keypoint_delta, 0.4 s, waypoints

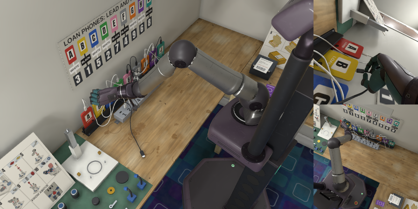R -300 987 897, -80 26 54, -57 -9 -81, 0, tips 17 36 106, 19 55 108, 6 43 74, -10 40 66, -22 39 60. Base. Camera 1168, 0 76 65, 100 0 0

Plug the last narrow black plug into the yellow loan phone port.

R505503508497500496497497496t500499500i501495499m500500500r500500500l501500500
